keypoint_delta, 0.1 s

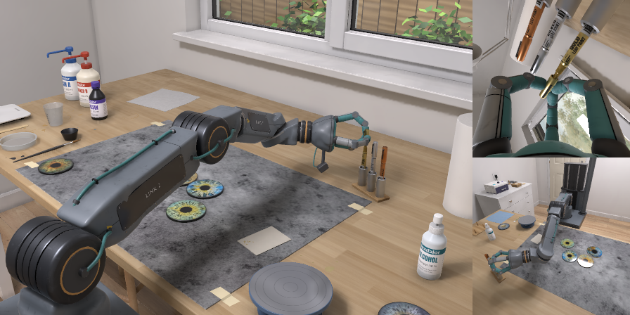R 336 522 1240, 99 3 -13, 13 -1 99, 6, tips 0 -16 132, 5 6 130, -7 6 130. Camera 665, -1 42 91, 100 1 0

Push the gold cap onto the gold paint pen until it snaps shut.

R500512500500501507498501495t500517489i485488484m515489486
